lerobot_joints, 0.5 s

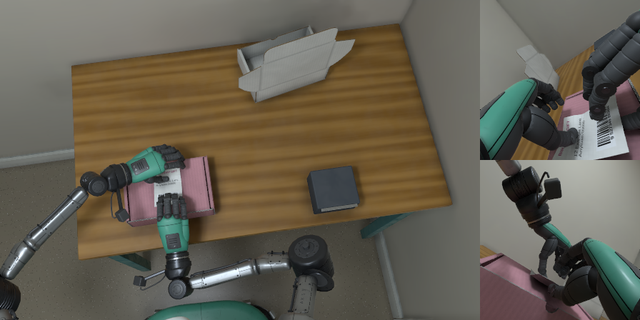R joints 66 27 -106 116 135 96 -78, 472 18 913, 86 5 -50, 50 3 86, 22, tips 15 26 125, 22 64 126, 4 64 125, -13 65 121, -27 66 109. L joints 72 41 -77 88 116 -30 -50, 564 -4 905, 17 -45 -88, -32 82 -48, 46, tips 23 -16 124, 21 -76 125, 4 -77 125, -12 -78 122, -28 -79 109. Torso joints 238. Base. Camera 179 -152 2111, 31 -3 -95, -10 -99 0
{"right_j1.pos": 66.5, "right_j2.pos": 26.6, "right_j3.pos": -106.5, "right_j4.pos": 116.5, "right_j5.pos": 135.1, "right_j6.pos": 96.3, "right_j7.pos": -78.4, "right_grip.pos": 23, "right_thumb_x.pos": 14.9, "right_thumb_y.pos": 26.5, "right_thumb_z.pos": 125.1, "right_index_x.pos": 21.5, "right_index_y.pos": 63.8, "right_index_z.pos": 125.5, "right_middle_x.pos": 4.2, "right_middle_y.pos": 64.1, "right_middle_z.pos": 125.5, "right_ring_x.pos": -12.7, "right_ring_y.pos": 64.8, "right_ring_z.pos": 121.3, "right_little_x.pos": -27.5, "right_little_y.pos": 66.2, "right_little_z.pos": 109.5, "left_j1.pos": 72.3, "left_j2.pos": 40.8, "left_j3.pos": -76.8, "left_j4.pos": 88.5, "left_j5.pos": 116.0, "left_j6.pos": -30.0, "left_j7.pos": -50.1, "left_grip.pos": 47, "left_thumb_x.pos": 22.6, "left_thumb_y.pos": -16.0, "left_thumb_z.pos": 124.2, "left_index_x.pos": 21.0, "left_index_y.pos": -76.4, "left_index_z.pos": 125.1, "left_middle_x.pos": 4.0, "left_middle_y.pos": -76.8, "left_middle_z.pos": 125.2, "left_ring_x.pos": -12.4, "left_ring_y.pos": -77.6, "left_ring_z.pos": 121.8, "left_little_x.pos": -27.9, "left_little_y.pos": -79.4, "left_little_z.pos": 109.3, "t1.pos": 238.3, "forward.pos": 0.0, "left.pos": 0.0, "turn_left.pos": 0.0}

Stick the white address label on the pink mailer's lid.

{"right_j1.pos": 62.3, "right_j2.pos": 27.5, "right_j3.pos": -104.7, "right_j4.pos": 120.9, "right_j5.pos": 131.7, "right_j6.pos": 98.1, "right_j7.pos": -82.8, "right_grip.pos": 21, "right_thumb_x.pos": 15.1, "right_thumb_y.pos": 29.6, "right_thumb_z.pos": 124.7, "right_index_x.pos": 21.5, "right_index_y.pos": 63.9, "right_index_z.pos": 125.5, "right_middle_x.pos": 4.3, "right_middle_y.pos": 63.5, "right_middle_z.pos": 125.6, "right_ring_x.pos": -12.7, "right_ring_y.pos": 64.9, "right_ring_z.pos": 121.3, "right_little_x.pos": -27.5, "right_little_y.pos": 66.3, "right_little_z.pos": 109.5, "left_j1.pos": 70.2, "left_j2.pos": 39.9, "left_j3.pos": -75.8, "left_j4.pos": 86.4, "left_j5.pos": 117.2, "left_j6.pos": -30.2, "left_j7.pos": -53.7, "left_grip.pos": 65, "left_thumb_x.pos": 6.8, "left_thumb_y.pos": 0.9, "left_thumb_z.pos": 123.3, "left_index_x.pos": 21.0, "left_index_y.pos": -77.3, "left_index_z.pos": 125.4, "left_middle_x.pos": 4.0, "left_middle_y.pos": -76.6, "left_middle_z.pos": 124.9, "left_ring_x.pos": -12.4, "left_ring_y.pos": -76.8, "left_ring_z.pos": 121.8, "left_little_x.pos": -28.0, "left_little_y.pos": -79.3, "left_little_z.pos": 109.3, "t1.pos": 238.0, "forward.pos": -0.4, "left.pos": 0.0, "turn_left.pos": 0.0}
